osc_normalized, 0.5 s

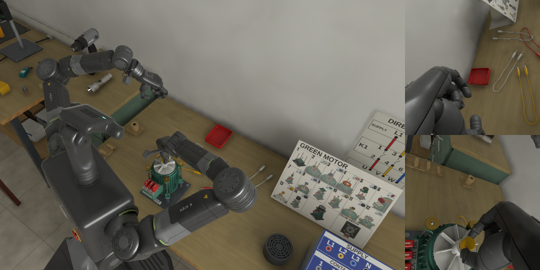R 321 51 233, 0 0 -100, 26 96 0, 9, tips 16 30 124, 15 63 125, 7 45 63, -10 43 56, -22 42 50. L 420 253 351, 0 0 -100, -82 57 0, 18, tips 17 -24 106, 17 -70 108, 6 -44 74, -10 -40 66, -21 -39 60. Base. Camera -84 -583 1225, 46 48 -75, 76 -65 5

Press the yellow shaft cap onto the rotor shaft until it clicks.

[-0.002, -0.004, -0.052, 0.000, 0.000, 0.000, 1.00, 0.000, 0.000, 0.000, 0.000, 0.000, 0.000, 0.000, 0.000, 0.000, 0.000, 0.000, 0.000, 0.000, 0.000, 0.000, 0.000, 0.000, 0.000, 0.000, 0.000, 0.000, 0.63, 0.000, 0.000, 0.000, 0.000, 0.000, 0.000, 0.000, 0.000, 0.000, 0.000, 0.000, 0.000, 0.000, 0.000, 0.000, 0.000, 0.000, 0.000]
